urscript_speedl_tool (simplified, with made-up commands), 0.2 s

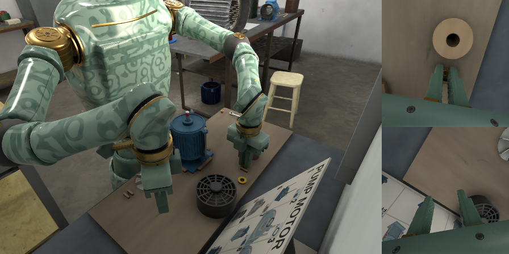R -80 400 316, -1 100 1, -17 -1 99, 39. L 137 525 536, 0 100 0, 71 0 -71, 9. Base. Camera 553, -3 58 81, 100 5 0

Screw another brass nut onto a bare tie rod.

right: speedl(in_tool([0.000, 0.000, 0.000, 0.00, 0.00, 0.00]), a=5)
right: rq_move(165)
left: speedl(in_tool([0.000, -0.001, -0.012, 0.00, 0.00, 0.00]), a=5)
left: rq_move(236)
set_base([0.000, 0.000, 0.00])
